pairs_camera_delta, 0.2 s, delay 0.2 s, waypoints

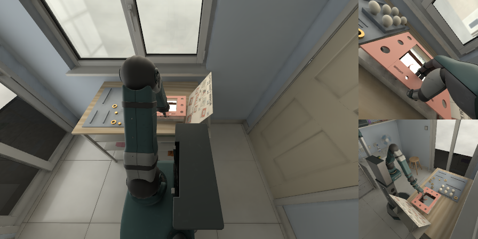R -101 -49 922, 4 58 81, 1 -82 58, 40, tips 17 19 124, 20 74 126, 5 74 125. Base. Head -90 52. Camera 1528, 0 -62 -79

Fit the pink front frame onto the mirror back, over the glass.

position x=-9 y=+2 z=+2 rotation rx=+0.3 ry=+0.1 rz=+0.0 grip=-14 thumb thumb_x=+2 thumb_y=+23 thumb_z=-5 index index_x=+0 index_y=-16 index_z=-3 middle middle_x=-1 middle_y=-9 middle_z=-2 | base forward=+0 left=+0 turn_left=+0.0 | head pan=+0.2 tilt=+0.0
